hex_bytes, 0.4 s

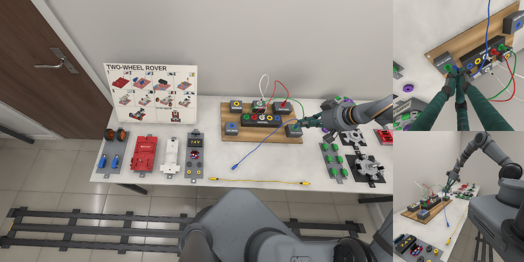R 472 651 371, -22 90 37, -95 -12 -27, 9. Base. Camera 780, 0 89 46, 100 0 0

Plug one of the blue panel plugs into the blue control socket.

5C48A59446895C29BBFFF800800800
